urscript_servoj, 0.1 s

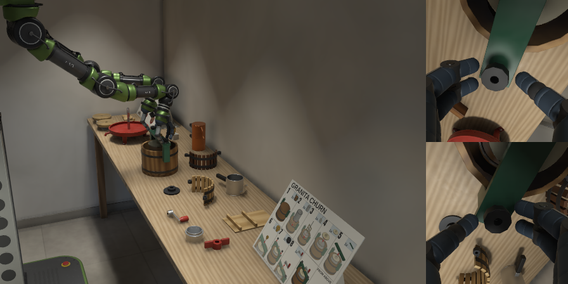R joints -12 45 40 -12 -113 -23, 668 -107 1013, 13 9 -99, 83 54 15, 38, tips 0 -29 145, 12 27 147, -12 27 146. L joints -10 44 40 11 -113 23, 668 108 1013, 15 4 -99, -97 -20 -16, 38, tips 0 28 146, 12 -27 147, -12 -27 147. Torso joints 816. Base. Camera 31 -2091 1753, 39 86 -34, 91 -41 2
servoj([-0.2125, 0.7791, 0.6968, -0.2016, -1.9780, -0.4012]) # right
rq_move(178) # right
set_thumb([0.000, -0.029, 0.145]) # right
set_index([0.012, 0.027, 0.147]) # right
set_middle([-0.012, 0.027, 0.146]) # right
servoj([-0.1723, 0.7746, 0.7042, 0.1997, -1.9801, 0.4083]) # left
rq_move(178) # left
set_thumb([0.000, 0.028, 0.146]) # left
set_index([0.012, -0.027, 0.147]) # left
set_middle([-0.012, -0.027, 0.147]) # left
set_torso([0.816])
set_base([0.000, 0.000, 0.0000])

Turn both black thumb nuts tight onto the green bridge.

servoj([-0.2410, 0.7033, 0.8336, -0.4868, -1.8010, -1.1042]) # right
rq_move(176) # right
servoj([-0.1426, 0.7011, 0.8368, 0.4845, -1.7994, 1.1083]) # left
rq_move(177) # left
set_base([0.000, 0.000, -0.0001])
